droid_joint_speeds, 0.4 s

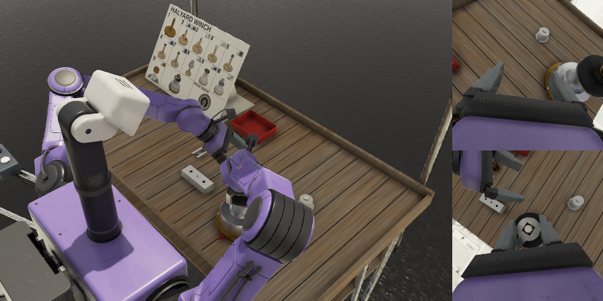R joints 157 17 45 123 109 25 36, 455 26 162, 46 43 -78, 68 -73 0, 47. L joints 126 58 52 116 96 34 -11, 548 130 107, 46 -57 -68, -78 -63 0, 94. Torso joints 680. Base. Camera -183 -618 1070, 50 56 -66, 75 -66 1

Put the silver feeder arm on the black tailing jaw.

[-0.01, -0.06, -0.04, 0.01, -0.05, -0.09, 0.10, 0.61, 0.00, 0.00, 0.00, 0.00, 0.00, 0.00, 0.00, 0.00, 0.000, 0.000, 0.000, 0.000]
